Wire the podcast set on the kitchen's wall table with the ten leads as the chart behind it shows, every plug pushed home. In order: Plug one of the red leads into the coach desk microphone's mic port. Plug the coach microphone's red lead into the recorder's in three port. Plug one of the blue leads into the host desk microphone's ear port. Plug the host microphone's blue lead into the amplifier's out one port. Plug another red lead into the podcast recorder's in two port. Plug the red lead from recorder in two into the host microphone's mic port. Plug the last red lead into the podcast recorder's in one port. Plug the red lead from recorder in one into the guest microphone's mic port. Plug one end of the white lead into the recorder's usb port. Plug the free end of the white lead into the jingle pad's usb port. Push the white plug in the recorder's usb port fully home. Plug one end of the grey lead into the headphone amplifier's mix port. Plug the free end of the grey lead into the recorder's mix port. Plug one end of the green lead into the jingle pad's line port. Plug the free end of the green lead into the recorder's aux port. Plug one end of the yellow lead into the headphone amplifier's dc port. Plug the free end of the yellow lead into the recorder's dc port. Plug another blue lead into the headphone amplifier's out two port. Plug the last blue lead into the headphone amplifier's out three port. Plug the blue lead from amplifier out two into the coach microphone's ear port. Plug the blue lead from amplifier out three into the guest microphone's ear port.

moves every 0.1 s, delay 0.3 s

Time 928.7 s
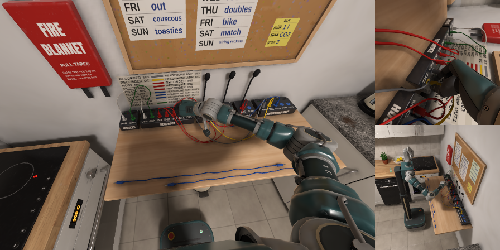C551 R500632380504566575400507500000t515535625i517556626m507544567r490540560l479540554e588587299 E493552

R501501498502500507500m500500497r500501498l500501498
R502501498502500506500
hold
Rm500501499r500501499l500501499
hold
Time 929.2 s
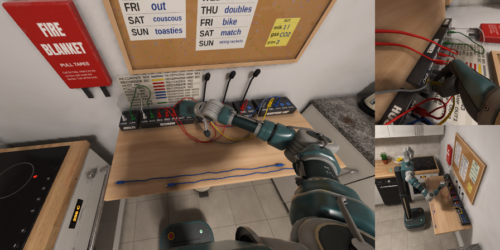C551 R501632380501565576400502500000t514535625i517556626m507544565r490541557l478541552e589588297 E493552

Rt502519493i502481492r499502499
R501504499t504529487i504472486r499501500l501500501
R502507499t505532486i506469484
R503510499t505531486
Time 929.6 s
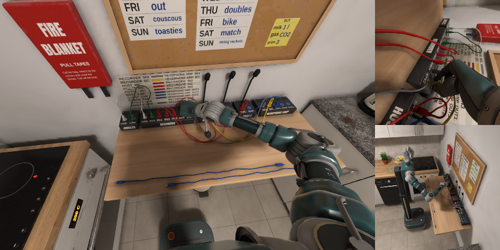C551 R501632380500564577400500500000t514536625i517557626m507545563r490542556l478542551e590589297 E493552

R505512499500500499500t506531486
R505512499i507468483l500500499
hold
R502506499
